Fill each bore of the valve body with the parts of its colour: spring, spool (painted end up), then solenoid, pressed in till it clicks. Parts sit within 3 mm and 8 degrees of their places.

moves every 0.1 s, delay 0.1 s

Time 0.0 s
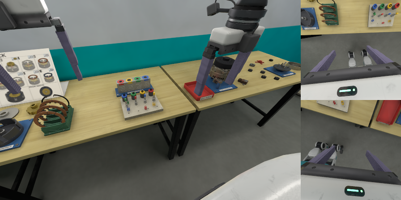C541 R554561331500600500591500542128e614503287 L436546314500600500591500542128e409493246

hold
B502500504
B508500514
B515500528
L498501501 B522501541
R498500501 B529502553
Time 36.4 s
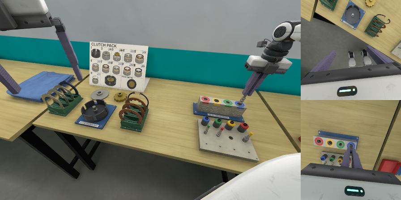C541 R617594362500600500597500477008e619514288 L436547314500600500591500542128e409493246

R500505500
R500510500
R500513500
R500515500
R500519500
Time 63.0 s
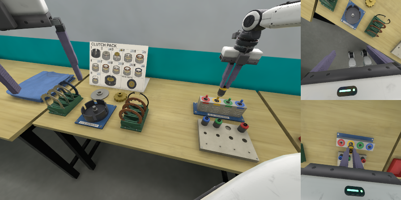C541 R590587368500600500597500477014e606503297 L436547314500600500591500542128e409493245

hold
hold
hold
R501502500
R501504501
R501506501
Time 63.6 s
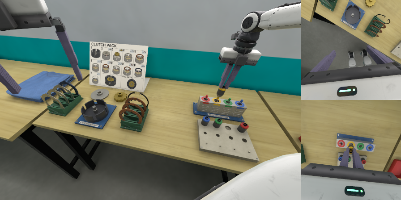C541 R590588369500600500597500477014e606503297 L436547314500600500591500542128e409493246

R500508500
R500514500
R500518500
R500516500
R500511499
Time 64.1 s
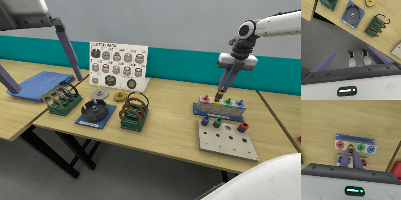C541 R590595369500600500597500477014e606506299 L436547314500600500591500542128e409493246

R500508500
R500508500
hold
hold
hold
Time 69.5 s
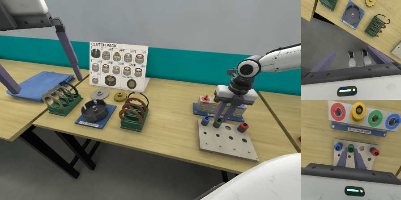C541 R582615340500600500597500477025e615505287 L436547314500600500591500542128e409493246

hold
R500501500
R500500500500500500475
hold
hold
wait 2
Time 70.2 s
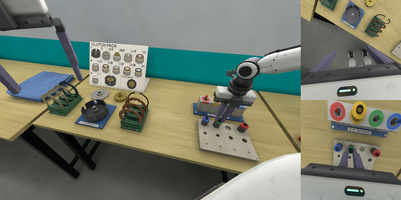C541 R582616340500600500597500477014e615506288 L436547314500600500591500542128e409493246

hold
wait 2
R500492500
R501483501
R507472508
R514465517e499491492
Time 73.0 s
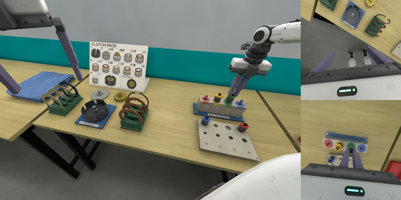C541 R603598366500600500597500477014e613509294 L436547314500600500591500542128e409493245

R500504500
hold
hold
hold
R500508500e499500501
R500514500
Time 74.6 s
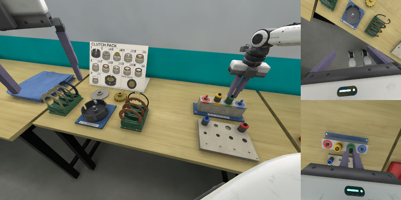C541 R603600365500600500597500477014e613510294 L436547314500600500591500543128e409493246

hold
hold
R499499500500500501511
R499500500
hold
hold
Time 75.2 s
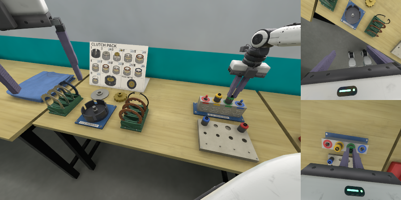C541 R603600366500600500597500477014e613510294 L436547314500600500591500542128e409493246

R500501499500500500500
hold
hold
hold
R501492497
R502485491e502489490
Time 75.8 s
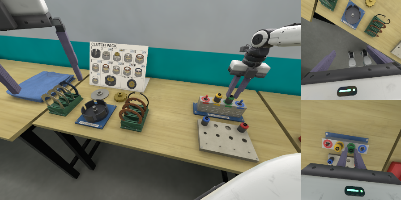C541 R603600365500600500597500477025e613510294 L436547314500600500591500542128e409493246

R505485476e507483477
R509492459e513482464
R511501450e514483458
R511510448e510484460
R509521455
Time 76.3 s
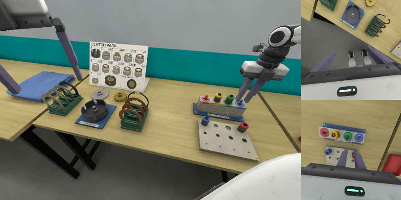C541 R606595349500600501597500477025e618502279 L436547314500600500591500542128e409493246

R507530464
R505531479
R502525492
R501517497
R500509499
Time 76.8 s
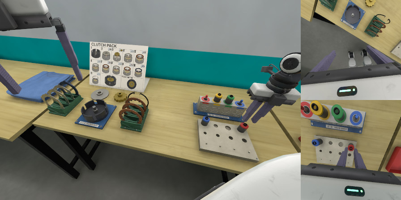C541 R610610333500600500597500477025e621501271 L436547314500600500591500542128e409493246

R500503500
hold
hold
R500506500
R501511500
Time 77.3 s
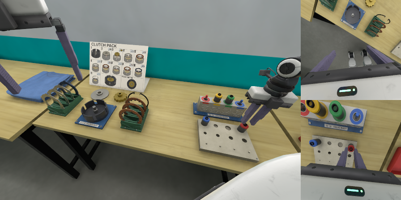C541 R610611333500600500597500477025e621502272 L436547314500600500591500542128e409493246

R501511500
R500508500
R500505500
hold
R500501500500500500475
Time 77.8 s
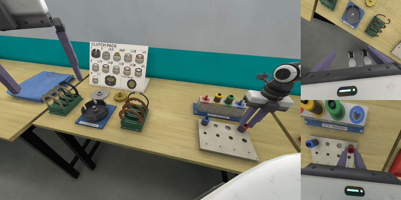C541 R610616333500600500597500477025e622504274 L436547314500600500591500542128e409493246

hold
hold
hold
hold
hold
R500491500
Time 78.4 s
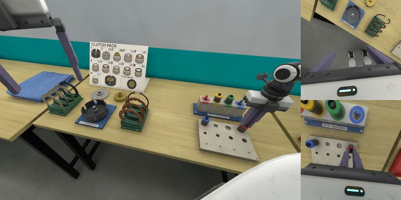C541 R610616333500600500597500477014e622504274 L436547314500600500591500542128e409493246

R499479502
R493465508e494487494
R486457515e492487499
R479460524e492494509
R474467531e492500519
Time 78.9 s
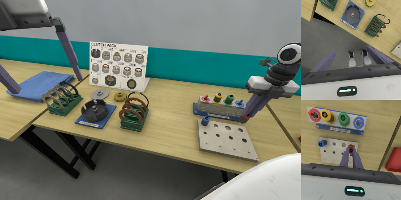C541 R604598340500600500597500477014e619499273 L436546314500600500591500542128e409493246

R470475535e490503527
R467478537e486503532
R466480538e479500534
R466482539e473497534
R466486539e468496534
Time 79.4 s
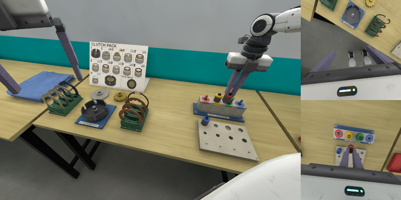C541 R589587358500600499597499477014e611499287 L436547314500600500591500542128e409493246

R467491536
R476502526
R487510515
R495510507
R498505503
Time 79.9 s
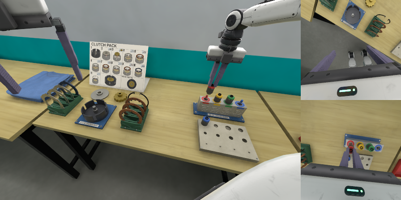C541 R576587371500600500597500477014e597500302 L436547314500600500591500542128e409493245

R500502501
hold
hold
hold
R500504500
R500510500
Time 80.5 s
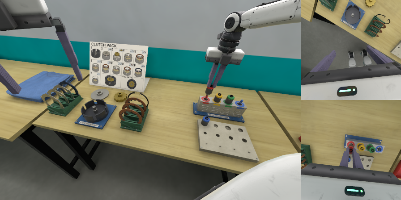C541 R576588372500600500597500477014e597500303 L436547314500600500591500542128e409493246

R500517500
R500519500
R500516499
R500511500
R500509500
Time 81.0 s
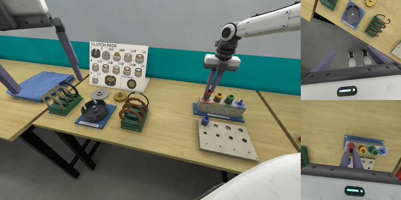C541 R576597372500600500597500477014e597503304 L436547314500600500591500542128e409493245

R500507500
R500504500
hold
hold
hold
R500507500
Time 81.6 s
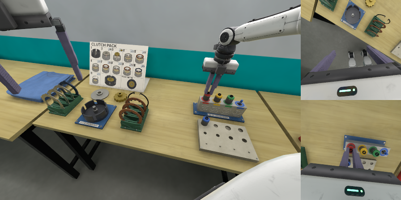C541 R576600372500600500597500477014e597505305 L436547314500600500591500542128e409493246

R500514500
R501519500
R501524499
R501524499
R501523499
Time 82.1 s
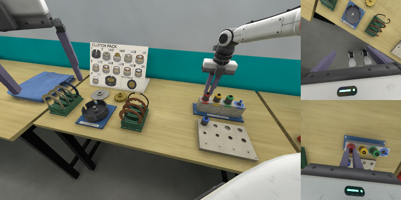C541 R576600373500600501597500477014e597506307 L436547315500600501591500542128e409494247

R501516499
R501509499e499498499
R500503499e499497499
R500499499
R500498500
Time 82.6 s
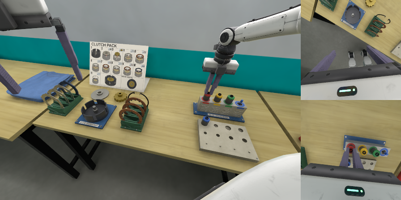C541 R576600372500600500597500477014e597504305 L436547314500600500591500543128e409493246

hold
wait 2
R500499500500500500511
R500500500
hold
hold
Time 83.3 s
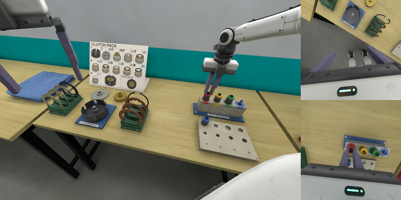C541 R576600372500600500597500477024e597504305 L436547314500600500591500542128e409493246

hold
hold
R499493495
R497487488
R493486472
R490491458
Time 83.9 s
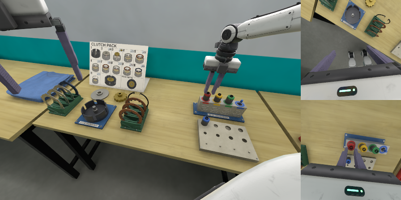C541 R575596368500600500597500477025e598502303 L436547314500600500591500542128e409493246

R489499452e515484472
R489509454e510488478
R491522464e506496489
R494532475e502503501
R497532486e500507508
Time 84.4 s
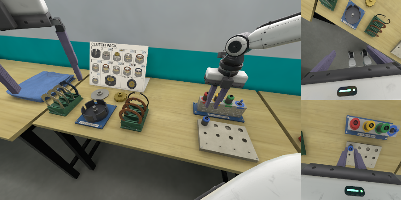C541 R569601346500600501597500477025e605496291 L436546314500600500591500542128e409493246

R499526494e499508509
R500516499e499506507
R500508500e499503504
hold
hold
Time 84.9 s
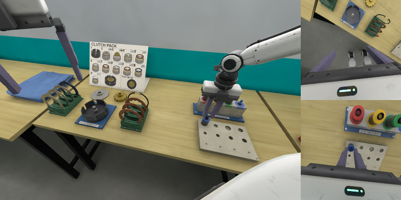C541 R569611343500600500597500477025e605499294 L436547314500600500591500542128e409493246

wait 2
R500506501
R500511501
R500511500
R500508500
R500505500
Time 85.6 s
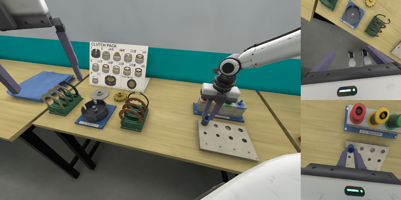C541 R569615343500600500597500477025e604501297 L436547314500600500591500542128e409493246

hold
hold
R500500500500500500475
hold
hold
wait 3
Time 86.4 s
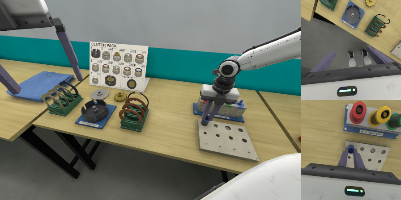C541 R569616343500600500597500477014e604501297 L436547314500600500591500542128e409493246

hold
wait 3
R500490500
R502479501
R509466504
R519458507e510490478
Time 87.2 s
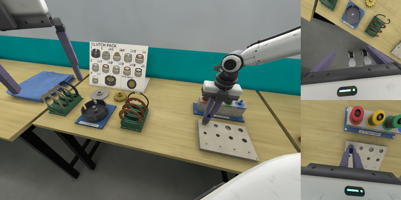C541 R571607344500600500597500477014e607498292 L436547314500600500591500542128e409493246

R529460511e511493479
R538467515e511499484
R543475517e511504489
R546479518e509507494
R547481519e507508498
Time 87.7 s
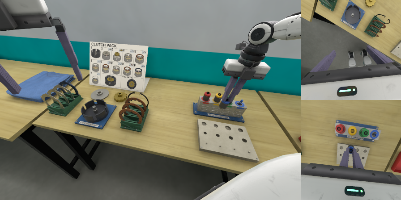C541 R589591351499600500597501477014e612498284 L436547314500600500591500542128e409493246

R547483519e505509502
R547486519e503510506
R545492518e501511510
R532502514
R518511508
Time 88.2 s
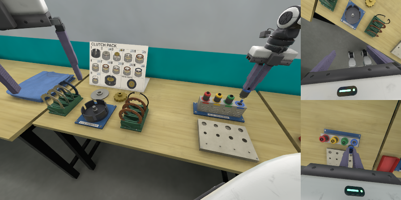C541 R614584361499600500597501477014e615504286 L436546314500600500591500542128e409493245

R507511503
R502506501
R500502501
hold
hold
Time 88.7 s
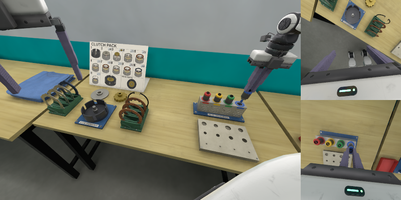C541 R617588362500600500597500477014e615507288 L436546314500600500591500542128e409493246

hold
R499505500
R499511500
R500517500
R500519500
R500516500
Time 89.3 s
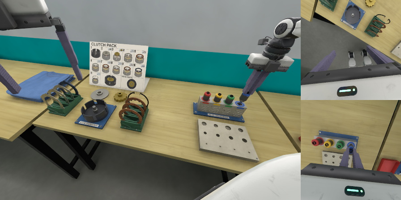C541 R617593362500600500597500477014e616509289 L436546314500600500591500542128e409493246

R500511500
R500508500
R500507500
R500504500
hold
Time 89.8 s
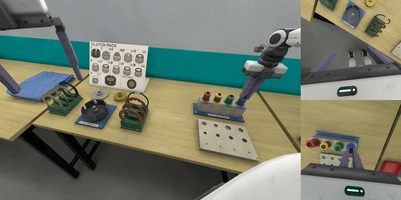C541 R617599362500600500597500477014e617512290 L436546314500600500591500542128e409493246

hold
R500507500e499500502
R500514500e499503503
R500519499
R500524499
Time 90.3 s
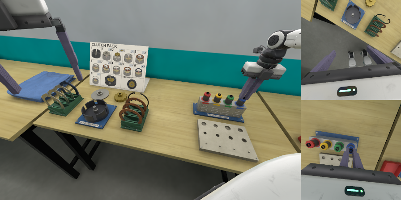C541 R617600363501600501597499477014e617512292 L436547314500600501591500542128e410493246

R500524499
R500523499
R500516499
R500509500
R500503500
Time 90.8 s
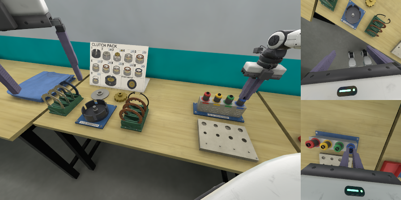C541 R617600363501600501597500477014e617512291 L436547314500600501591500543128e409493246

R499499500
R499498500
hold
hold
R499499500500500501511
R499500500
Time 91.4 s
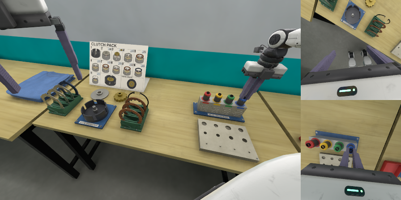C541 R617599362500600500597500477014e617511290 L436546314500600500591500542128e409493245

hold
R500500500500500500500
hold
hold
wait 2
R500492500500500500505
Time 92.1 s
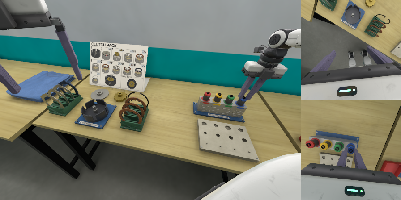C541 R617599362500600500597500477025e617512290 L436546314500600500591500542128e409493246

R499483499500500500535
R495473497e496484494
R489469494
R483468490
R478470486
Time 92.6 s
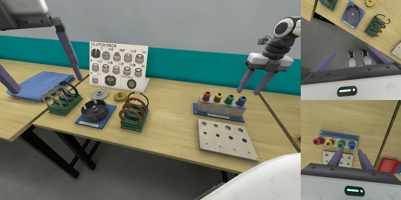C541 R614589361500600500597500477060e616506287 L436547314500600500591500542128e409493246

R477477486
R480485488
R489493494
R497498498
hold
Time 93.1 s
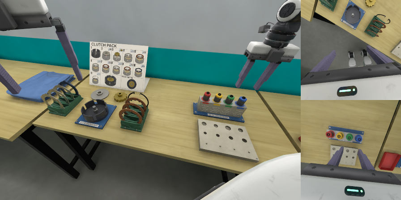C541 R604578355500600500597500477060e615499281 L436547314500600500591500542128e409493246

hold
hold
hold
hold
hold
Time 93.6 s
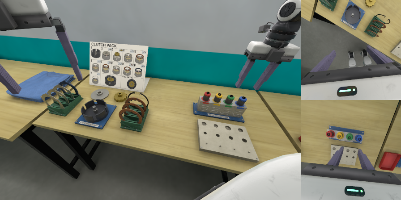C541 R604578355500600500597500477060e615499281 L436547314500600500591500542128e409493246

hold
hold
hold
hold
hold
